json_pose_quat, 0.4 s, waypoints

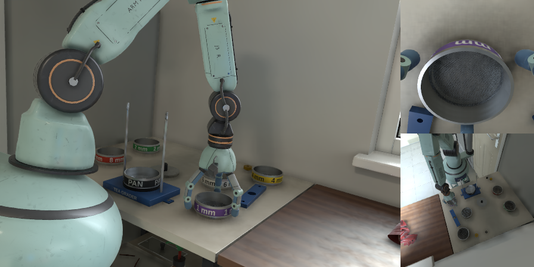R 256 -207 776, 0 0 -100, 21 98 0, 115, tips 0 -65 147, 57 33 147, -57 33 147. Base. Camera -576 -576 1168, 87 44 -23, 47 -88 10
{"arm": {"position": [0.256, -0.207, 0.776], "rotation": [0.002, 0.104, 0.995, 0.000], "gripper": 0.115, "thumb": [0.000, -0.065, 0.147], "index": [0.057, 0.033, 0.147], "middle": [-0.057, 0.033, 0.147]}, "base": [0.000, 0.000, 0.000]}

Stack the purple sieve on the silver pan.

{"arm": {"position": [0.256, -0.207, 0.777], "gripper": 0.099, "thumb": [0.000, -0.059, 0.147], "index": [0.049, 0.028, 0.147], "middle": [-0.049, 0.029, 0.147]}}
